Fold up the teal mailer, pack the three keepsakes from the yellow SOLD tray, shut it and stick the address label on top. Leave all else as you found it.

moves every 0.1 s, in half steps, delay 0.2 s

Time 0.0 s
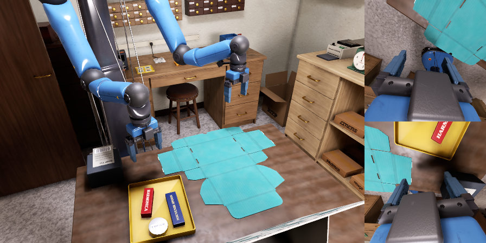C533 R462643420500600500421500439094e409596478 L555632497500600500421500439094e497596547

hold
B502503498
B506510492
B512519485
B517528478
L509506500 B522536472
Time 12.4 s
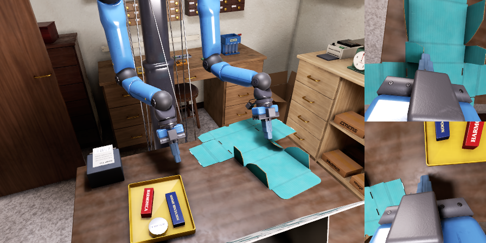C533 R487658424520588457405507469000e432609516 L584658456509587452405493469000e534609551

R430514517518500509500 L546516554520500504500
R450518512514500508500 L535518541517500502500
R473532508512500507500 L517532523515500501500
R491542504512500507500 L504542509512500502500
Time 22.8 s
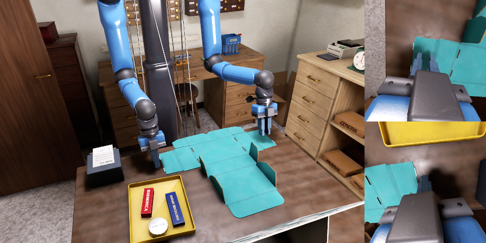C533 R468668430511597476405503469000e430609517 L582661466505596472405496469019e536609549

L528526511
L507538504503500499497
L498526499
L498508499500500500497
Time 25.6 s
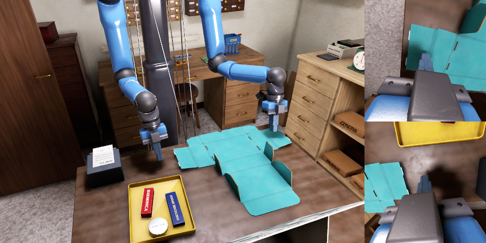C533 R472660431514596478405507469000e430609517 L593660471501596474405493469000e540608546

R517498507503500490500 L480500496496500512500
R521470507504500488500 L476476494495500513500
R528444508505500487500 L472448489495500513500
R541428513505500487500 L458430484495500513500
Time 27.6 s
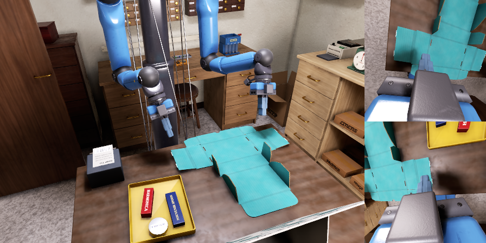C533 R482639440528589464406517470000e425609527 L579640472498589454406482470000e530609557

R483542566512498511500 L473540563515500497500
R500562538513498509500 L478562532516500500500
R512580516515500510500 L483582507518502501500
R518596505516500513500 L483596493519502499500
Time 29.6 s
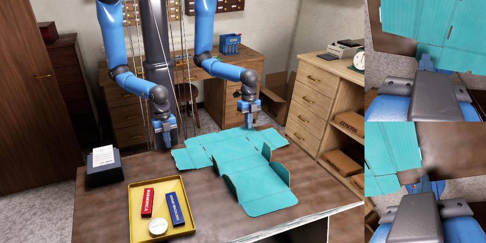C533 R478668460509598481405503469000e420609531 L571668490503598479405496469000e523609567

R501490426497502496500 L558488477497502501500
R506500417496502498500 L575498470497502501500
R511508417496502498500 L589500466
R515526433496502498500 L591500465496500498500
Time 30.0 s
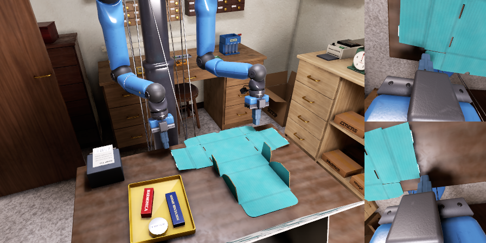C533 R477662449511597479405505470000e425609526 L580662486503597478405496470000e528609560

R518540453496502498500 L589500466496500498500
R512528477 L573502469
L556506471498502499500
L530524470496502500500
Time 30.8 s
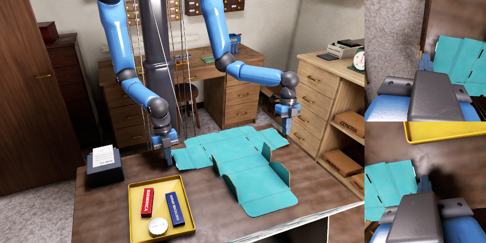C533 R481668433512596477404505472000e432609515 L608667471502596474404494472000e548606541

hold
hold
hold
L499500502
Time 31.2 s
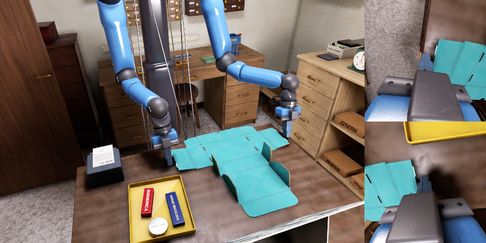C533 R481668433512596477404505472000e432609515 L608668470502596474404495472000e549605540

hold
L499498502
hold
R499498502
hold
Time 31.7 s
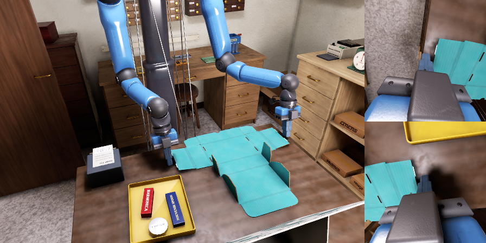C533 R481668433512596477404505472000e432609515 L608668470502596474404495472000e548606541

R504502502501500498500 L496502500
R512508504 L488508498499500502500
R518506505501500494500 L482508495499500506500
R520502506503500490500 L480502494497500510500
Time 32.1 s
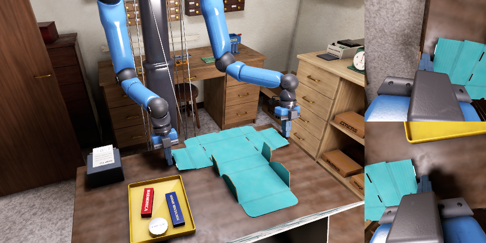C533 R481668433513596477404506472000e432609515 L607668471502596474404495472000e548606541

R520484509505500487500 L479482493495500513500
R523458508505500487500 L476456494495500513500
R537436511503500486500 L463438489497500514500
R555422516503500486500 L445426484497500514500
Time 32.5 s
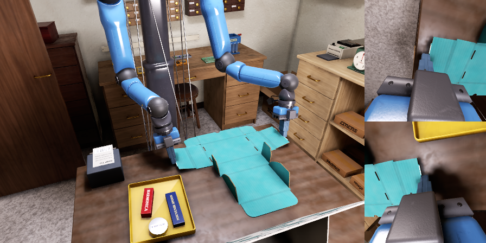C533 R484668434519596479405513472000e432609515 L604667469496596472405488472000e548606541

R568424521505500487500 L432426479496500516500
R578434524505500487500 L422436476496500516500
R586448526506500485500 L416450475497500514500
R592462527504500484500 L408464473495502513500
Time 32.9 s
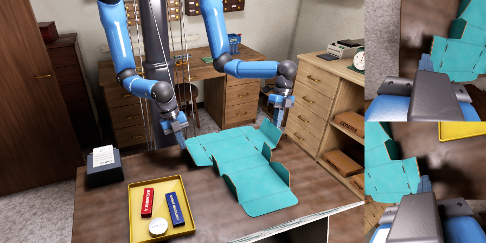C533 R497650438529594482407524473000e434609513 L591650466486594469407476472000e546606541

R592480527503500486500 L406480472494502515500
R586500526505500487500 L411498475496500516500
R541500513498500492500 L459500487494498506500
R465484490486504501500 L535484510489496492500
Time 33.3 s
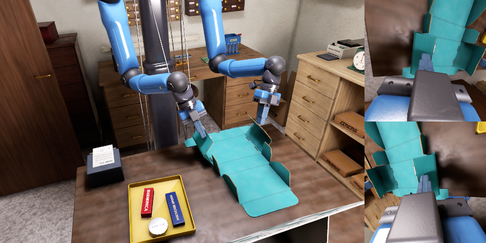C533 R517644444539591484410534474000e439608510 L571644460476591466410466473000e540607543

R413474476476506510500 L586474526484494480500
R397476472473506513500 L598476532485494474500
R399486484476506515500 L588486543489494474500
R411496509484504517500 L569496558496496478500
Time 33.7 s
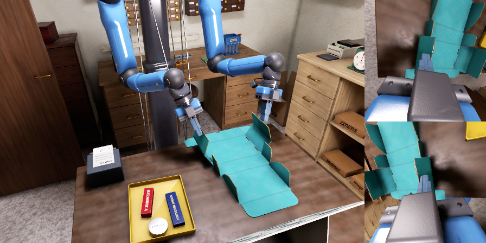C533 R508640441536589472408528473000e436609513 L580640462485589457408471473000e539608546

R428504541492500519500 L539504575503500481500
R447512574501498519500 L502512590510502485500
R465522586508498515500 L479522589516500491500
R477532576509500512500 L474532574516500495500
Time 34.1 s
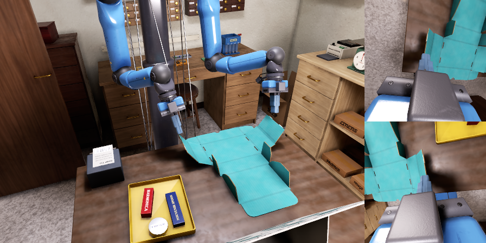C533 R492640444526589463405516472000e426609524 L592640474498589455405484472000e536609552

R490550552512500511500 L477550547517502498500
R505572525515498510500 L482572517516502500500
R516588509515498510500 L484590500518500501500
R520600504517500511500 L485602494521500500500
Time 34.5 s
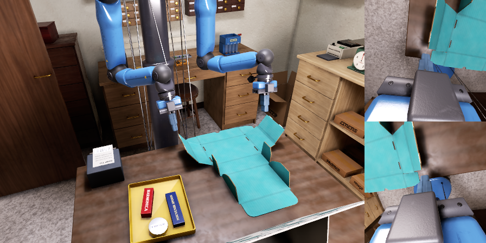C533 R487649461516594471404508472000e419609530 L587649491502594467404493472000e527609561

R516580504513500509500 L487580495516502500500
R505536503 L494534499
L497504501501500498500
hold
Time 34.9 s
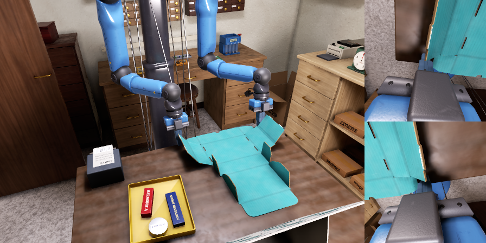C533 R491668462509598481404503472000e424609525 L584668490502598479404496472000e527609560

hold
hold
hold
R502500496 L503500499
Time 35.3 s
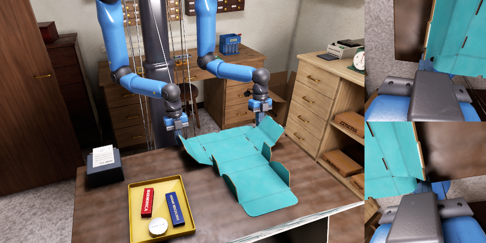C533 R490668462509598481404504472000e424609525 L583668490503598479404497472000e527609560

L503500499
hold
hold
R507506504500500504500 L492508498502500496500
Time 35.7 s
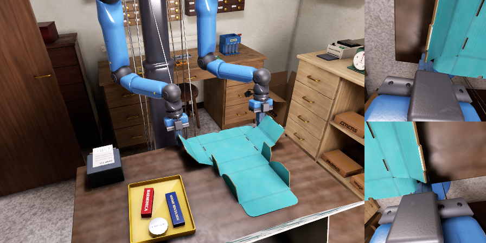C533 R490668462509598481404504472000e424609525 L584668490503598479404497472000e527609560

R516512504499500506500 L484514496501500494500
R520508504 L480510496
R520500506499500502500 L482500495501500498500
R513484505500500500500 L484486496501500503500
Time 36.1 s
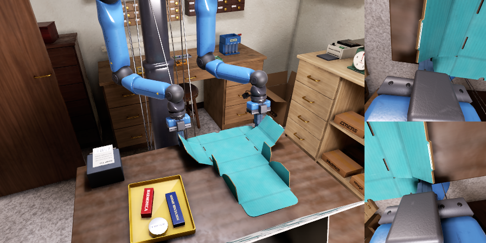C533 R492669462507598480404501472000e426609524 L582669489505598480404499472000e527609561

R508468502502500496500 L488466496
R520454506501498494500 L480452494497500505500
R523454508501498494500 L478456495497500505500
R496502498502500492500 L503508504499500506500
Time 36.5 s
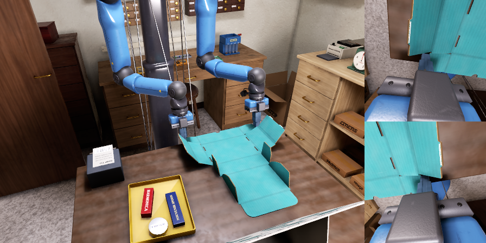C533 R495666463506598480404501472000e427609523 L579666488505598480404500472000e526609562

R467556489 L533558511498500508500
R479552493503500490500 L522552505497500510500
R504518500505500487500 L496516498496500512500
R518484505504500484500 L482482495495500518500
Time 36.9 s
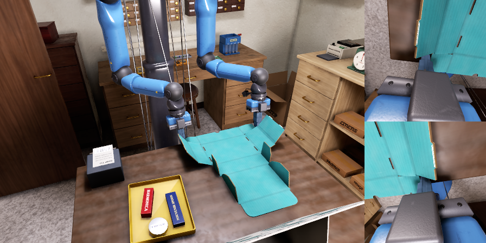C533 R493667463510598481404505472000e425609524 L581667489501598479404495472000e527609561

R525460509506500480500 L474462493494500520500
R546450516505500482500 L453450486495500518500
R572454523505500487500 L426454481497500514500
R595482531 L405486474
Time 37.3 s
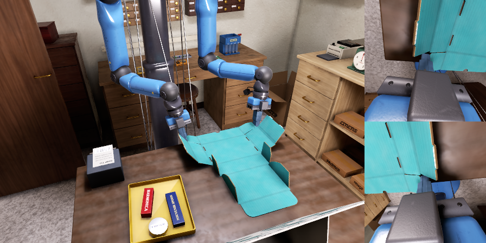C533 R497663464524596485406519473000e424609526 L577663488489596475406482472000e528609560

R597508527500500500500 L408512469500500500500
R575534522498500504500 L426534476502500496500
R549546515499500506500 L451546485501500494500
R523538508 L474540493
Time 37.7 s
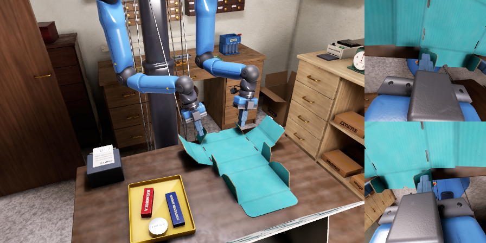C533 R516661469526595486406522473000e431609520 L558661482486596475406479472000e525609565

R507524504 L489526499
R499514502 L497514501
R500510500 L497508501
R499482502501498503500 L497480501502500501500
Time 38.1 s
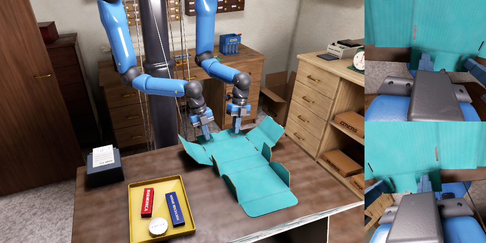C533 R521667471524596485406519473000e437609517 L554667481489596475406482472000e525609567

R499446502500498504500 L497446501503500499500
R498420499498500504500 L502422501502500496500
R494422494500502504500 L503422504500500496500
R488444471506510501500 L501452503
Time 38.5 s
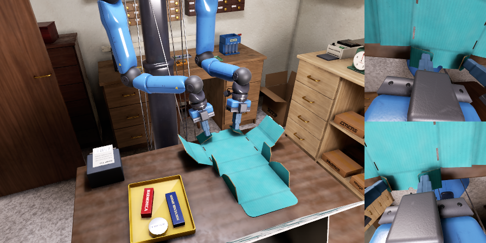C533 R521662471523596485406518472000e437609517 L553662480489596475406482472000e525609567

R483470443513520498500 L498486492
R492490418515526497500 L487498461497500501500
R502500403518530496500 L472500435494498503500
R506502401519530494500 L459506433493498505500
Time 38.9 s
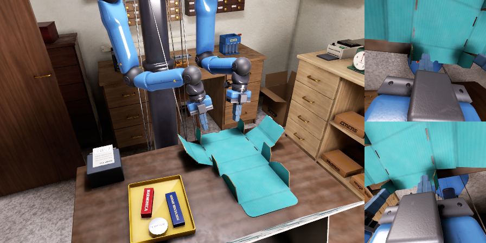C533 R518649462521597489403519483000e440608514 L553651480491596475405484472000e526609566

R506500401519530494500 L450514441492500502500
R505500403518530496500 L440522447492498502500
R506500404518532496500 L433530448491498504500
R513502409516530495500 L434532449489498503500
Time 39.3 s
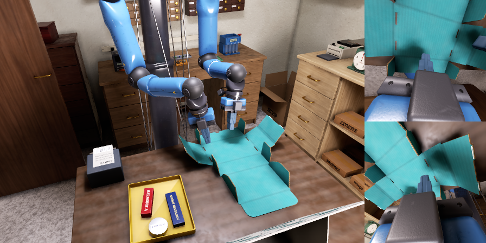C533 R519650440523597498403523509000e449604500 L543654465490595470406481472000e529609560

R520506416516528495500 L441532454489498503500
R530512423516526495500 L452538467491500504500
R537516431514524496500 L463544480494500503500
R530512453516542500500 L477540492494498503500
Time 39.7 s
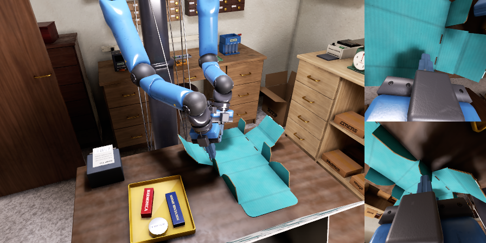C533 R523651420527596506409524534000e458595483 L529661455488592463407477472000e529609556

R515504481523574503500 L489526499496500503500
R503500499529596509500 L496518503
R499500502531602510500 L499516502
R500500500523578508500 L499520502
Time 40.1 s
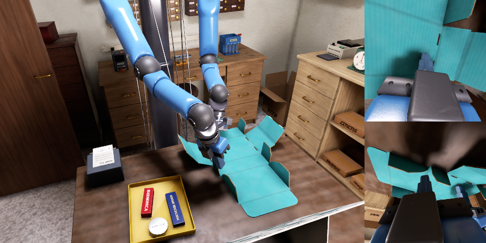C533 R528653411530595509433514573000e464583470 L525668452486591460407474472000e529609556

R501502498512536504500
hold
hold
hold
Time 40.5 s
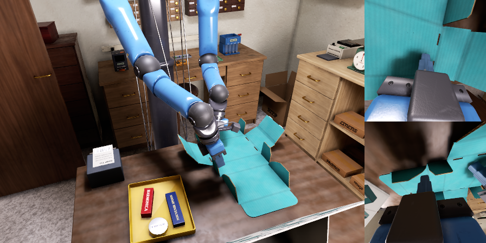C533 R528653412530595509472500596000e465583470 L525668452486590459407474473000e529609555

hold
R496520498
R493538496
R496538495
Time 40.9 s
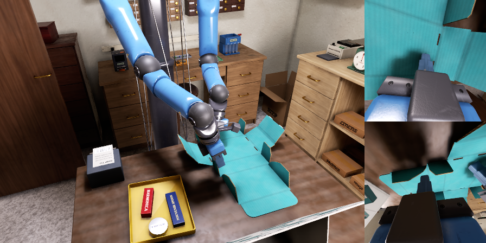C533 R528653412530595509472500596000e465583470 L525668452486590459407474473000e529609555

R499526497
R497514505
R495502513
R494484524
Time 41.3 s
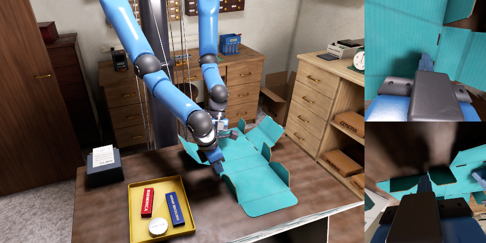C533 R527660412530595509472500596000e465582469 L525668452486590460407474473000e529609555

R491470534500500500512
R487470550
R484474564502500501524
R478490579504500500500
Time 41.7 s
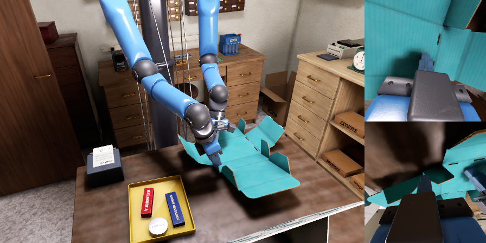C533 R525655417530595507472502596000e461589475 L525668452486590460407474473000e529609555

R474506590505500498500
R470526593
R476532578
R485532544
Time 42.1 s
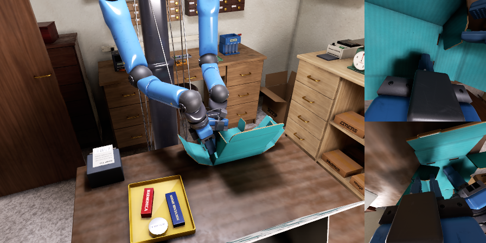C533 R521652432531595508472501596024e453599490 L525668452486590460407474473000e529609555

R495526513502498501500 L499516502
R496524507 L499500502
R496524507 L499482506
L493468530
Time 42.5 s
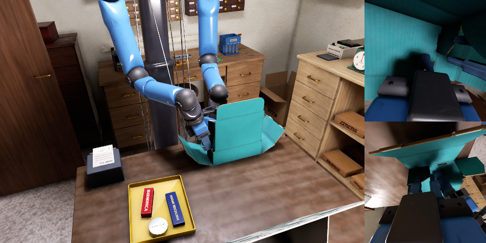C533 R519655442533594507472503596025e448604498 L525668452486590460407474473000e529609555

L486464556
L478480575
L475494584497500501500
L472500590
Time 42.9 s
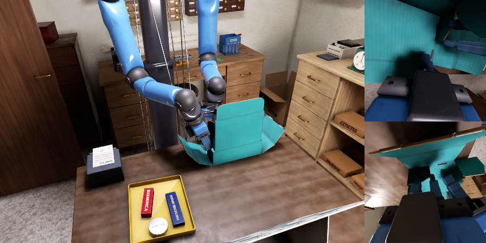C533 R519655442533594507472503596025e448604499 L522662462486591460407474473000e529609562

L471502591
L473502576
L471502555499500502500
L463504523
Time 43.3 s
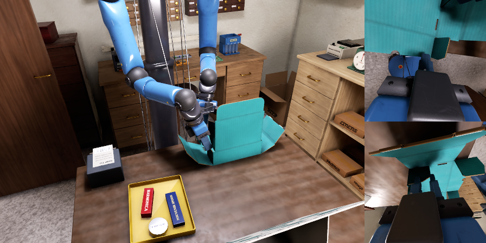C533 R519655442533594507472503596025e448604499 L516661482486590459407474473000e531606583

L457504495
L469504477
L487506470
L497504480
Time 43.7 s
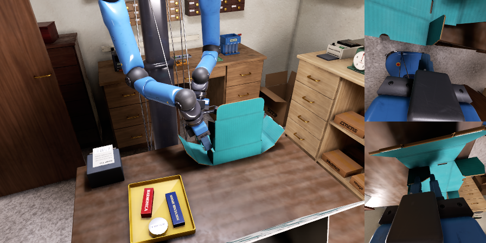C533 R519655442533594507472503596024e448604499 L507662486486590458408473473000e537604588

hold
hold
L505498487497498501500
L510494473496498498500
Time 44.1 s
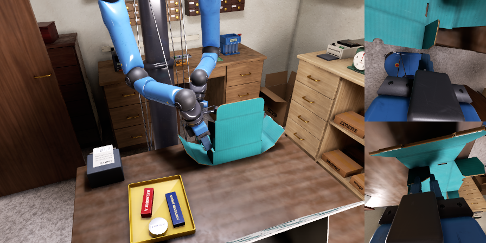C533 R519655442533594507472503596025e448604499 L506662483486590458408473473000e536605584

L513478464495498493500
L514464457491498486500
L517464448488496484500
L520472438487496486500
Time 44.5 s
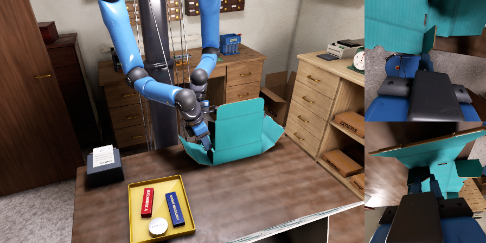C533 R519655442533594506472503596025e448604499 L508659478490589455407475473000e535606581

L524484434487496486500
L528492436487496486500
L526500439486498488500
R496522507 L522508446487498491500
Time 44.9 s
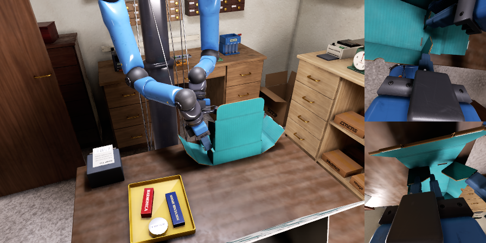C533 R519655442533594506472503596025e448604499 L512653465500585447406483472000e533608574

R495514513 L516516466492498494500
R492506519 L510518485
R493506526505500507500
R496506525501500510500
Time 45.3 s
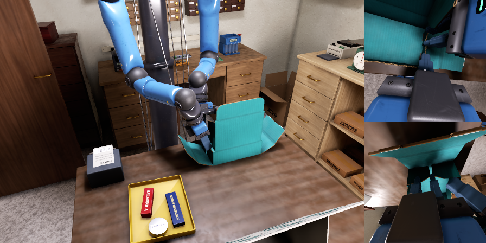C533 R518655443533594507472503596025e447604499 L515652456505580440405485472000e532609569

R497512519 L503512504
R499516506 L502506505
R500524504 L500488513
R497528505 L504470522
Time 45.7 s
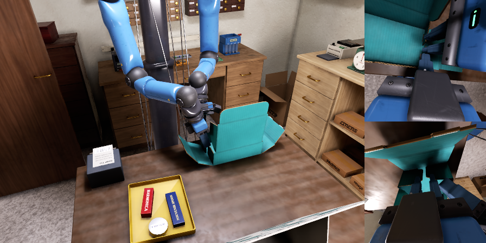C533 R517656447529595507472502596024e447605501 L516652456506580440405486472000e532609569

R497530505 L537468529504500500500
R498532504 L576480536511500501500
L597488534512502502500
L601490527512502502500
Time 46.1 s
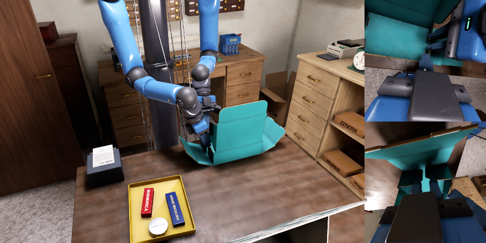C533 R518656447530595507472501596023e447605501 L519647461506581441405486472000e532608573

L602492521512500502500
L603492519512500502500
L604490517511502501500
L604490517511502501500
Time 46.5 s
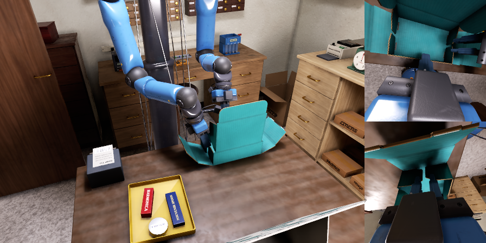C533 R518656447530595508472501596023e447605501 L540645469503586449405487472000e526608576

L605492516512500502500
L606494514513500500500
L606496509513500500500
L606498502512500502500
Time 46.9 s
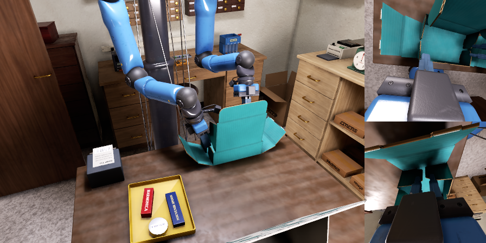C533 R518656447530595508472501596023e447605501 L566642474501590457405487472000e525609566

L608500497512502502500
L603502494512502502500
L580512491511500501500
L553524490509500500500
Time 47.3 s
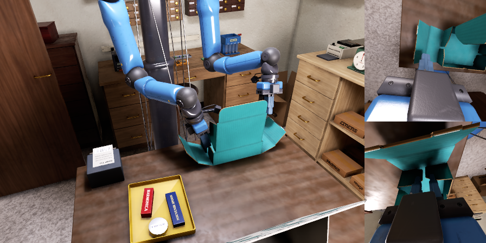C533 R518657447530595508472501596023e447605501 L586641475499593464405488472000e535609552

L525546486507500499500
L508560486507500499500
L501542489
hold
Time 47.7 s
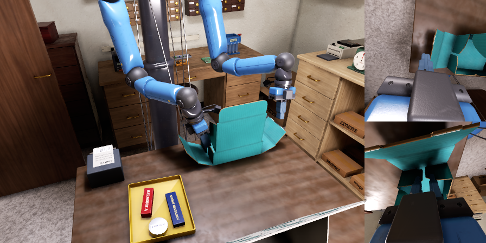C533 R518657447530595508472501596023e447605501 L599648473498596471405489472000e544607545

hold
L499502497502500501500
hold
hold
hold
